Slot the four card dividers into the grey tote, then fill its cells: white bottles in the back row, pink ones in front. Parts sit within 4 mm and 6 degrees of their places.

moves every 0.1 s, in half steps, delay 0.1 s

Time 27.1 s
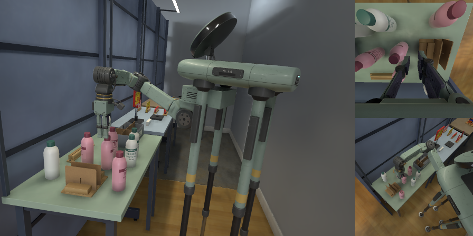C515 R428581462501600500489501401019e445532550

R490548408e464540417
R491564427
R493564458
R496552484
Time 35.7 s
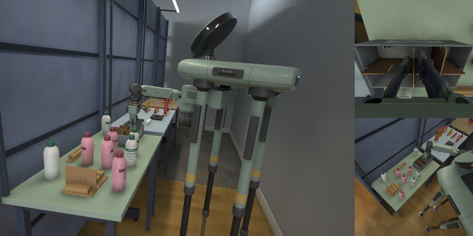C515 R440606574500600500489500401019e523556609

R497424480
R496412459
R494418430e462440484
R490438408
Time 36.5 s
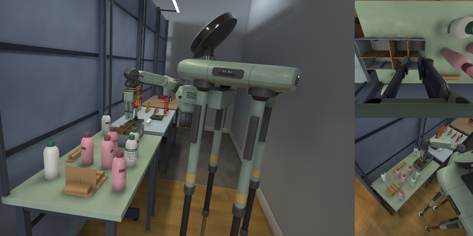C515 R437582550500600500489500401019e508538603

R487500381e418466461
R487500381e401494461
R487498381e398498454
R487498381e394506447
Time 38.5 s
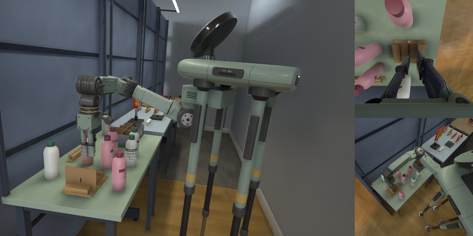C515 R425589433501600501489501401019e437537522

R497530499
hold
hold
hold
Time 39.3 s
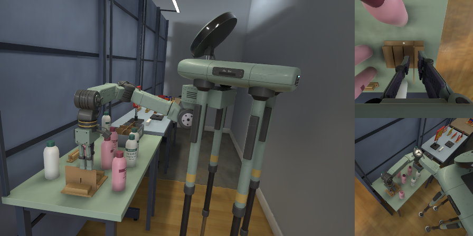C515 R425601431500600500489500401019e436542521

R500532500
R500516500
R500506500
hold
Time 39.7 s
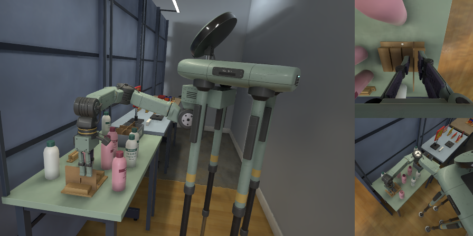C515 R424607431500600500489500401018e435545521

hold
hold
hold
hold
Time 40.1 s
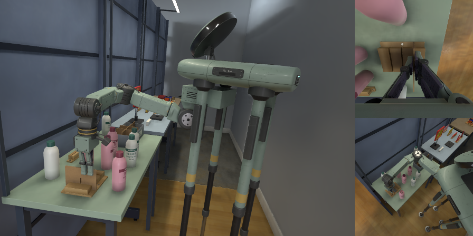C515 R424607431500600500489500401002e435545521

R500476500
R500448500
R500414500
R501398502
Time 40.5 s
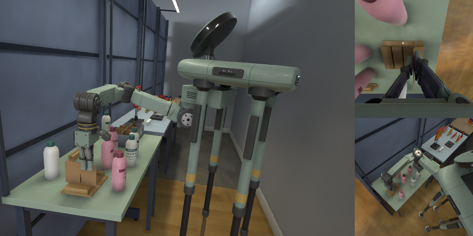C515 R424600431500600500489500401002e435543521

R500386506
R502390518
R505398543
R507414568
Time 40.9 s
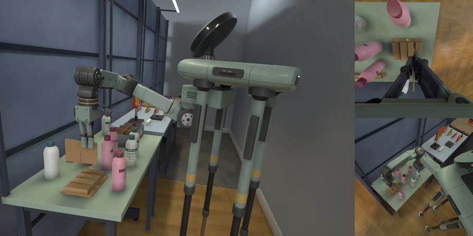C515 R425577433500600500489500401002e439533521

R509438590
R509458603
R510478616
R512492615
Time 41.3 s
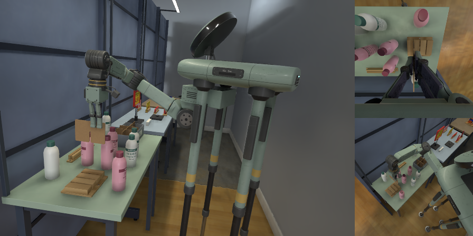C515 R427565452499600499489499401002e443527536

R512498617
R512500617
R510502617
R510504617e552520596
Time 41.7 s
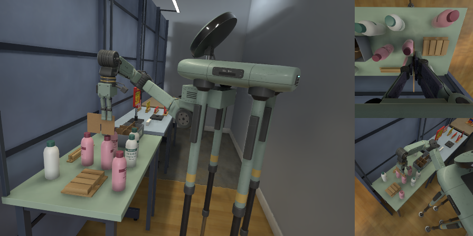C515 R429564476499600499489499401002e450530558

R510502617
R512502617
R511502619e580508586
R511502619e593498581
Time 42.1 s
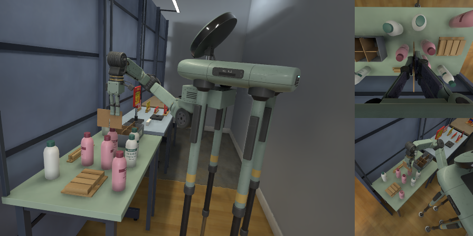C515 R432564500500600499489499401002e461535577

R511500619e603488574
R512500617e598500565
R513502619e605494556
R513502619e595508547
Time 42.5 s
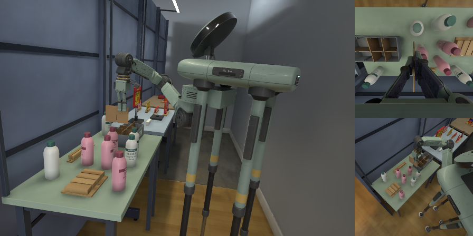C515 R434564524500600499489499401002e481534592

R510500617e592504537
R510500616e589504530
R510500617e592492520
R512500615e584494515
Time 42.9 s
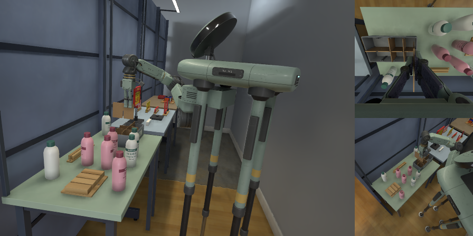C515 R437565548500600499489499401002e501535601

R512502617e571508515
R512508617e559520515
R512522615e560510508
R509534607e555510506
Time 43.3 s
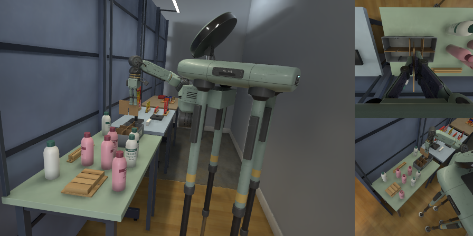C515 R439566572500600499489499401002e516537604

R509554590e542530510
R505570568e528544513
R502570540
R502554516
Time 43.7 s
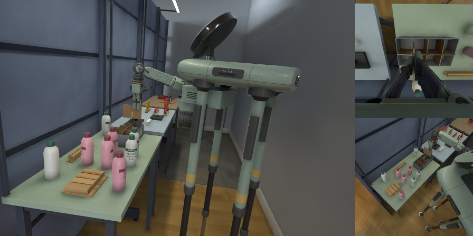C515 R441577590500600499489499401002e525542606

R500532500
R499516498
R499506498
R500504500
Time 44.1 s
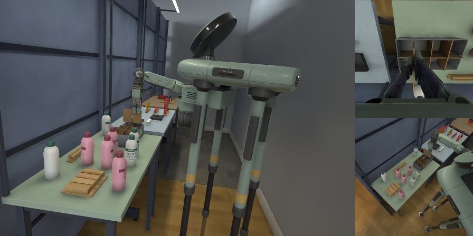C515 R441583590500600500489500401002e527546607

hold
hold
hold
R500506500
R502512499
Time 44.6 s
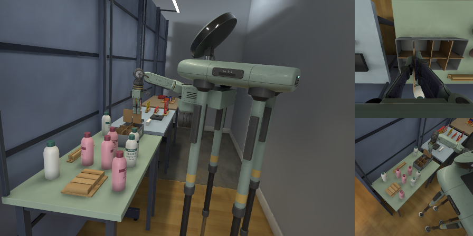C515 R441584590500600500489500401002e527547607

R502522499
R500528500
R500528500
R500524500
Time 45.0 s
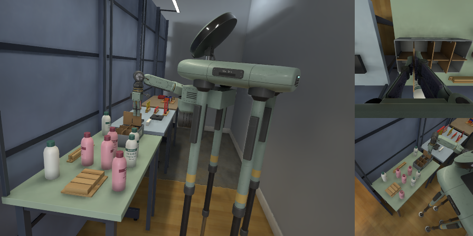C515 R441589590500600500489500401002e527549607

R500516500
hold
hold
hold
R500518500
